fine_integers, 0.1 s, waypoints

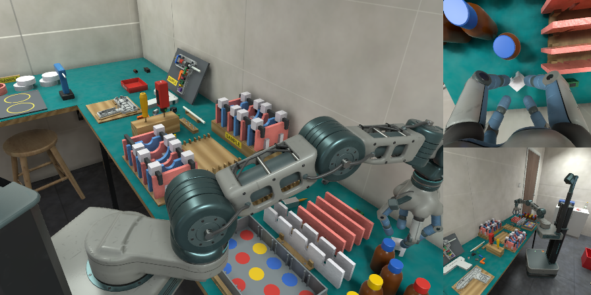R 483 -541 71, 0 0 -100, 99 16 0, 45, tips 0 -32 158, 32 0 157, 0 32 157, -32 0 158. Base. Camera -269 -391 699, 76 38 -53, 45 -89 1
48333,-54061,7118,-20272,-23932,22,4493,0,-3212,15751,3153,0,15744,0,3181,15746,-3159,0,15766,0,0,0

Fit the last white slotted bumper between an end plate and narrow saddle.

48501,-53931,6925,-20275,-23989,72,4624,0,-3206,15753,3135,0,15754,0,3170,15754,-3145,0,15774,2,0,2
